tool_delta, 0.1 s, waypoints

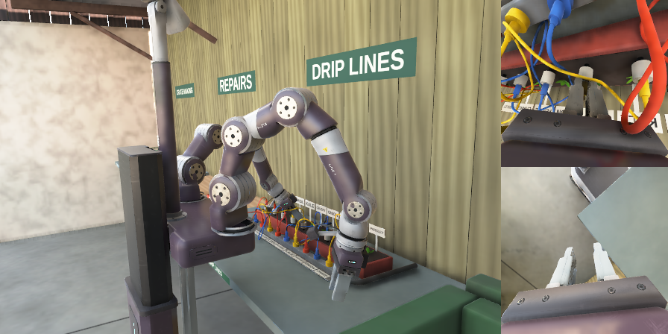R 194 455 839, -20 97 11, 6 -10 99, 32. L 209 524 1618, 63 78 -5, 6 1 100, 11. Base. Camera 636, -1 17 99, 100 4 0

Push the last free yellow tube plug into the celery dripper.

R499501499501500500500 L506498506501504499489 B500500500
